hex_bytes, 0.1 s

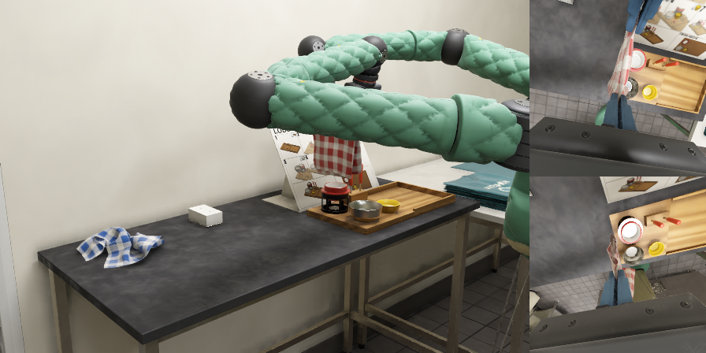R 173 263 1675, 15 97 -18, 76 0 65, 3. L 253 263 1583, -16 97 18, 76 0 65, 3. Base. Camera 583, 0 25 97, 100 1 0

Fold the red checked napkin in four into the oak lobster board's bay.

8029297FD800800800FF480792C7F7800800800F26800800800
